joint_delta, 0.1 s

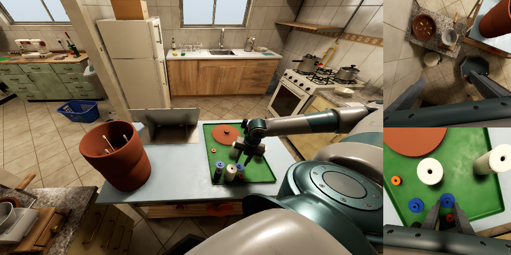R joints 77 93 -108 133 -112 67 100, 315 -481 59, 0 0 -100, -83 -56 0, 36. L joints 13 122 9 114 128 -96 25, 366 482 501, 0 0 -100, 0 -100 0, 128. Torso joints 819. Base. Head -31 43. Camera 123 -43 689, 63 -37 -68, -51 -86 0

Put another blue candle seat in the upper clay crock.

R496496496497494494503500 B500500500
